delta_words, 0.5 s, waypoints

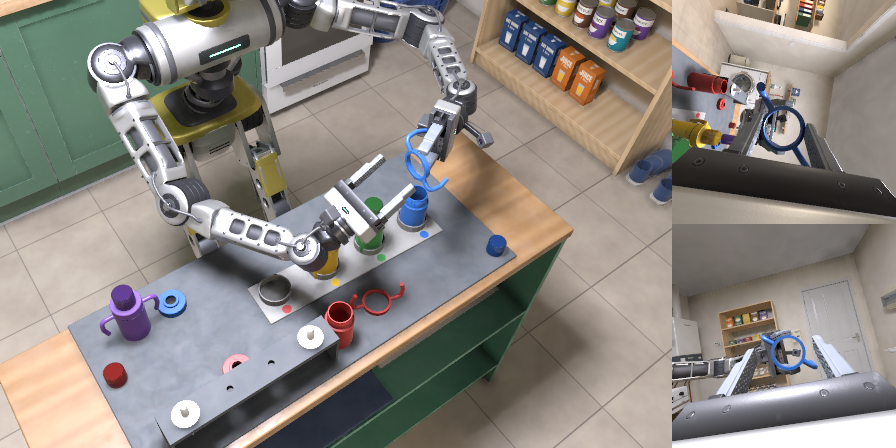R 139 883 802, 73 -45 52, 58 0 -81, 76. L 196 887 843, -46 -1 -89, -2 -100 3, 57. Base. Camera 1185, 3 79 61, 100 -4 0

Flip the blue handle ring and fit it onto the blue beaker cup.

R right 9 down 5 away 7 tipaway 0 L right 1 down 1 tipaway 1 close 10 B500500500
